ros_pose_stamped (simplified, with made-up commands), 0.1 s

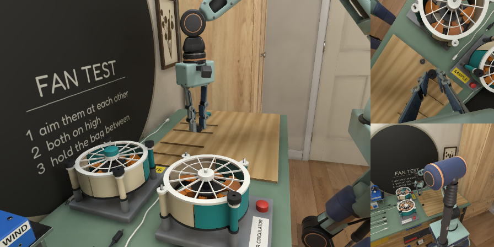R 540 99 178, 0 0 -100, 59 81 0, 25. Base. Camera 321 748 442, 35 -87 -36, -94 -35 -6
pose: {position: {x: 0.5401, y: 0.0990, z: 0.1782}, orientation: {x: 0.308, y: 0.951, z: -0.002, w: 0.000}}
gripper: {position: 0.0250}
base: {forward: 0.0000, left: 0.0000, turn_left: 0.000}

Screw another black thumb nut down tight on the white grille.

pose: {position: {x: 0.5402, y: 0.1360, z: 0.1892}, orientation: {x: 0.134, y: 0.991, z: -0.002, w: 0.001}}
gripper: {position: 0.0000}
